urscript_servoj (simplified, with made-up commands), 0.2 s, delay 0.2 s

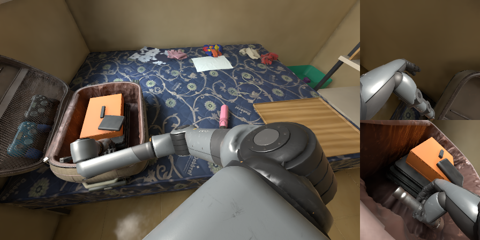R joints 46 10 -67 74 16 -87 96, 573 45 86, -11 4 -99, 89 -44 -12, 22, tips 17 27 123, 25 65 125, 6 65 124, -14 63 121. L joints -2 25 11 123 -2 -75 127, 555 468 334, 90 -13 -41, 4 -92 39, 96, tips 17 13 122, 29 -106 123, 6 -107 125, -18 -107 121. Torso joints 472. Base. Head -38 50. Camera 111 -48 722, 51 -40 -77, -62 -79 0
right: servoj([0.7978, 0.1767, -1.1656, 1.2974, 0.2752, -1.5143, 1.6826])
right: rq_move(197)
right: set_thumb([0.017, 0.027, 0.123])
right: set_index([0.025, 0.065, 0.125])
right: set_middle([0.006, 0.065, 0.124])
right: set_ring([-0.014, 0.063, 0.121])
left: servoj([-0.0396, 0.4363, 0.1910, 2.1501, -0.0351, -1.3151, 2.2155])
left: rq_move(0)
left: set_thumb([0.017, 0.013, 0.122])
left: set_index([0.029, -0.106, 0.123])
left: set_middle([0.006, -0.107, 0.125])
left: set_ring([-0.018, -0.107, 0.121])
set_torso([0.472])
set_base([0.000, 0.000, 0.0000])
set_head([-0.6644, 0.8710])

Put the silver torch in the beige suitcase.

right: servoj([0.7925, 0.1728, -1.1713, 1.2809, 0.2689, -1.4974, 1.6865])
right: rq_move(236)
right: set_thumb([0.019, 0.054, 0.114])
right: set_index([0.024, 0.047, 0.119])
right: set_middle([0.006, 0.058, 0.122])
right: set_ring([-0.014, 0.059, 0.120])
set_head([-0.6629, 0.8710])
